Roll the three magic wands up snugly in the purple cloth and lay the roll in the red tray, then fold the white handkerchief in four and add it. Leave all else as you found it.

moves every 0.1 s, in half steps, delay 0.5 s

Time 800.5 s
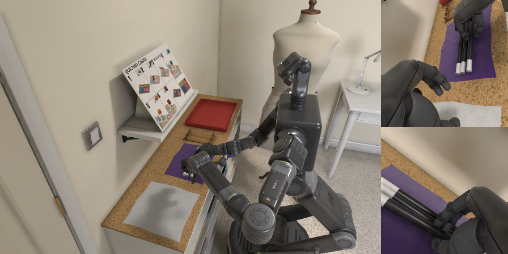C533 R506737523456588517418453531012t515528625i524555626m507555626r489542556l478542551e599730564 L496709462484598506518509402044t515483624i524424626m506424625r490460567l478461559e547670371

Rt500500499i501510501m500510499r500498508
Rt500499500i501510500m500510500r500499507l501499506
Ri500507499m500507500
Ri499502499m500503500r500500502l500499502
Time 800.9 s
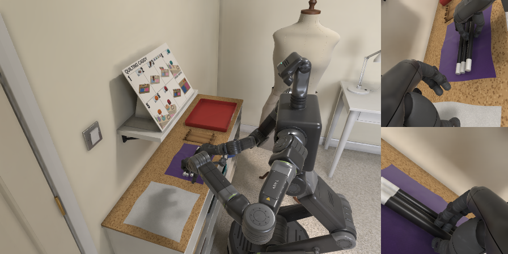C533 R506737523456588516418453531012t515528625i524555626m506555627r490543556l478542551e599730564 L496709462484598506518509402044t515483624i524424626m506424625r490460567l478461559e547670371

Rr500500502l500500502
R500496502t500498500m500499500r500500501l500500501
R504478501 L503500505498502500500
R510454499 L504502509498504500500
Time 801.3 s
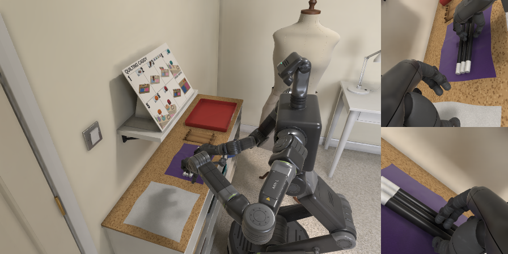C533 R506737523456588516418453531021t515529624i525565626m507565625r490540564l479539557e599730564 L496709462484598506518509402044t515483624i524424626m506424625r490460567l478461559e547670371

R516432498501494498500e478490502 L508506515500506498500
R519426501503488495500e474486511 L508508515500508498500
R521440509504478493500t500501500e483484531 L509508518498508499500
R522466515506470490500e498484550 L512510522498510500500
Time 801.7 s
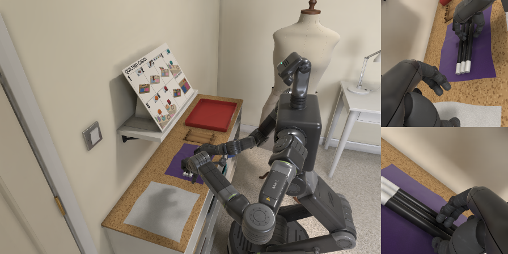C533 R506737523456588517418453531023t515528624i524566625m507566625r490540566l478539560e599730564 L496709462484598506518509402044t515483624i524424626m506424625r490460567l478461559e547670371

R519486520508464490500 L513512526498512500500
R518496520508462490500 L515514525498512499500
R517500518508462490500 L515514527498512499500
R517502518507462488500 L515514527498514499500
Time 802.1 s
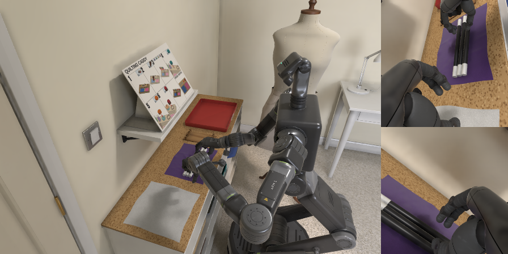C533 R509724523457589515415454526023t515527624i524566625m507565625r490540566l478539560e596728565 L497710464485599506513508401044t515483624i524424626m506424625r490460567l478461559e545672372

R517504518507462488500 L516514529498514499500
R518504520507460488500 L516516529498514499500
R518504520505462488500 L516516529498514499500
R516502521505462488500 L516514529498514499500
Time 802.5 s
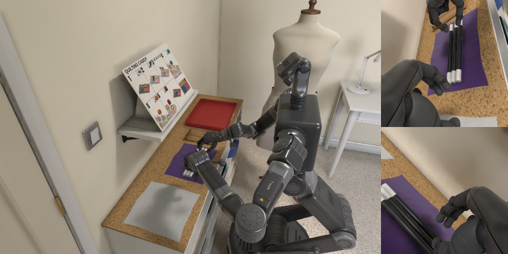C533 R513722526460591510408460502022t515528624i524566625m507565625r490540566l478539560e596725576 L499713469486599506506507400044t515483624i524424626m506424625r490460567l478461559e542675375

R517504518507462488500e509450560 L516514529498514499500
R518504520508462490500 L516516529496514499500
R517504518508462490500 L516516529498514499500
R517504518505462488500 L516516529498514499500
